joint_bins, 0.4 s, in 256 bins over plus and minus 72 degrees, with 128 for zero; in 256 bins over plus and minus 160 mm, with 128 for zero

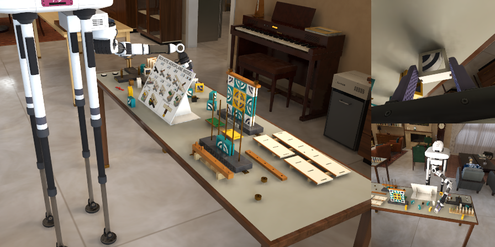R joints -58 71 85 74 94 69 -141, 865 134 51, 26 -33 -91, 78 63 0, 53. Torso joints 683. Base. Camera -376 -1992 883, 44 79 -43, 87 -48 2

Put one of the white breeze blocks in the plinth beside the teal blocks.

128 129 128 129 128 129 127 101 128 128 128 128
